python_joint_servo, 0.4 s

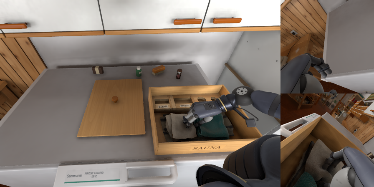R joints 94 114 -117 117 133 -55 -88, 286 -391 42, 11 24 -97, 40 88 26, 27, tips 15 26 124, 24 67 125, 6 68 125, -10 40 65, -21 39 58. L joints 83 96 -76 127 74 -63 35, 426 387 176, 0 0 -100, -100 0 0, 36, tips 15 -22 124, 24 -73 126, 7 -72 125, -10 -40 66, -21 -40 59. Torso joints 715. Base. Head -27 45. Camera 114 -51 547, 64 -31 -71, -45 -89 -1
right.servo_j([1.644, 1.993, -2.043, 2.045, 2.330, -0.952, -1.533])
right.gripper.move(0.027)
right.move_thumb(0.015, 0.026, 0.124)
right.move_index(0.024, 0.067, 0.125)
right.move_middle(0.006, 0.068, 0.125)
right.move_ring(-0.010, 0.040, 0.065)
right.move_little(-0.021, 0.039, 0.058)
left.servo_j([1.441, 1.679, -1.334, 2.217, 1.300, -1.106, 0.615])
left.gripper.move(0.036)
left.move_thumb(0.015, -0.022, 0.124)
left.move_index(0.024, -0.073, 0.126)
left.move_middle(0.007, -0.072, 0.125)
left.move_ring(-0.010, -0.040, 0.066)
left.move_little(-0.021, -0.040, 0.059)
torso.move(0.715)
base.move(0.000, 0.000, 0.000)
head.move(-0.471, 0.784)

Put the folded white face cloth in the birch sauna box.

right.servo_j([1.637, 2.003, -2.021, 2.072, 2.318, -0.949, -1.509])
right.gripper.move(0.034)
right.move_thumb(0.015, 0.024, 0.124)
right.move_index(0.023, 0.072, 0.125)
right.move_middle(0.006, 0.072, 0.126)
right.move_ring(-0.010, 0.040, 0.066)
right.move_little(-0.021, 0.039, 0.060)
left.servo_j([1.442, 1.683, -1.329, 2.222, 1.304, -1.107, 0.617])
left.move_index(0.024, -0.072, 0.126)
left.move_little(-0.022, -0.040, 0.059)
head.move(-0.470, 0.784)
